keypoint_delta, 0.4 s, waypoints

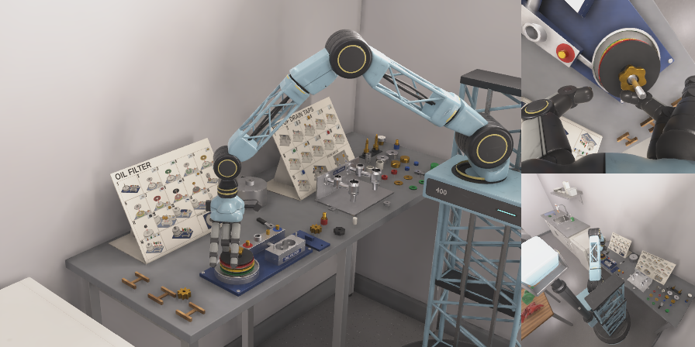R -89 1126 1950, 0 100 -1, -7 -1 -100, 43, tips 0 -36 158, 30 124 157, 0 29 159, -30 125 157. Base. Camera 1209, 0 41 91, 100 -1 0

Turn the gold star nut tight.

R523500452499500505499500496t500501501m500504501r500499501 B500500500
